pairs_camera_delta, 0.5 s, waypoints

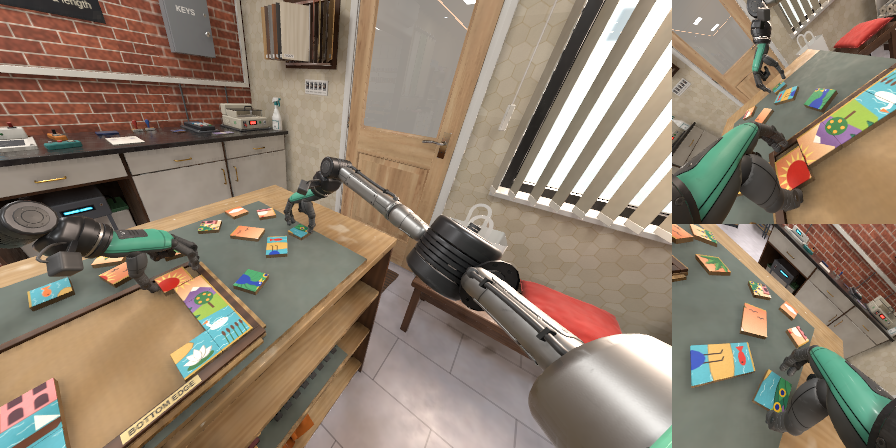R -107 3 681, -8 86 51, -82 -34 45, 61, tips 15 10 124, 24 86 125, 6 87 125, -10 40 66, -21 39 59. L -348 108 480, 2 78 62, -63 49 -60, 64, tips 15 -7 124, 24 -86 126, 7 -86 125, -10 -41 59, -22 -40 53. Base. Camera 406, 7 -85 -52

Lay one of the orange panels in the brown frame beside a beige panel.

R: position x=-3 y=+13 z=+9 grip=+3 thumb thumb_x=+0 thumb_y=-3 thumb_z=+0 index index_x=+0 index_y=+0 index_z=+0 middle middle_x=-1 middle_y=+0 middle_z=+0 ring ring_x=+0 ring_y=+0 ring_z=+1 little little_x=+0 little_y=-1 little_z=+1 | L: position x=+13 y=-8 z=+15 rotation rx=+0.0 ry=+0.1 rz=-0.1 grip=+2 thumb thumb_x=+0 thumb_y=+2 thumb_z=+0 index index_x=+0 index_y=-1 index_z=+0 middle middle_x=+0 middle_y=-1 middle_z=+0 ring ring_x=+0 ring_y=+0 ring_z=+6 little little_x=+0 little_y=+1 little_z=+6 | base forward=+0 left=-1 turn_left=-0.1
